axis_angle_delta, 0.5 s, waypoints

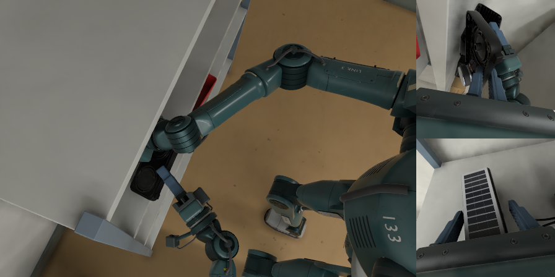R 668 27 963, 78 11 -61, 13 -99 -1, 84. L 522 66 971, 87 -49 5, 7 22 97, 12. Camera 427 239 1805, 4 -33 -94, -93 -37 9

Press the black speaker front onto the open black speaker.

right position: -2.1 -1.1 5.8; rotation: -0.62 0.26 0.74 0.4; gripper: 11.0
left position: -0.3 1.6 0.5; rotation: -0.86 -0.38 -0.33 13.1; gripper: 0.0
